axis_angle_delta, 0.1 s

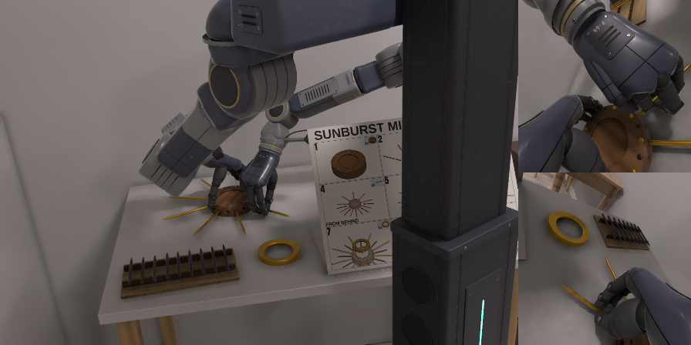R 472 -21 821, 2 1 -100, -32 95 0, 1, tips 15 39 124, 23 54 125, 6 55 125, -10 42 56, -22 42 51. L 574 12 830, 1 0 -100, -14 99 0, 96, tips 15 19 120, 22 -110 121, 4 -110 123, -13 -105 122, -28 -103 103. Base. Camera -626 634 1479, 79 -47 -40, -54 -84 -9

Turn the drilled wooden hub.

right position: 0.1 0.0 0.0; rotation: 0.13 -0.99 -0.03 0.1; gripper: 0.0; thumb: 0.1 1.4 -0.5; index: -0.2 -0.8 -0.3; middle: 0.0 -0.6 -0.3; ring: -0.1 0.0 0.0; little: 0.1 -0.1 0.1
left position: 0.0 0.0 -0.1; rotation: -0.77 -0.08 -0.63 0.2; thumb: -0.2 -1.9 0.5; index: 0.0 0.9 0.3; middle: 0.1 0.7 0.2; ring: 0.1 0.2 0.1; little: 0.0 0.0 0.0
base: 0.0 0.0 0.0
